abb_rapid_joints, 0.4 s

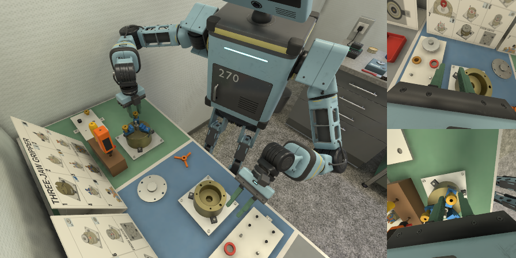R joints 68 71 -64 118 80 -91 -33, 369 -358 138, -1 1 -100, -98 21 1, 32. L joints 34 35 -29 119 -154 73 27, 521 206 150, 74 -21 -64, -27 -96 0, 32. Torso joints 511. Base. Camera 814 197 771, -60 -33 -73, -53 84 5
T_ROB_R: MoveAbsJ [68.3,71.0,-64.5,118.4,80.4,-90.8,-32.8], vmax, fine, tool0;
T_ROB_R: g_MoveTo 32.1;
T_ROB_L: MoveAbsJ [34.3,35.3,-28.9,119.1,-154.5,72.7,26.9], vmax, fine, tool0;
T_ROB_L: g_MoveTo 31.5;
Set_torso [510.5];
Set_base [0.0,0.0,0.0];

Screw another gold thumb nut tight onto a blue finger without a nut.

T_ROB_R: MoveAbsJ [68.4,71.2,-64.6,118.8,80.0,-90.6,-84.4], vmax, fine, tool0;
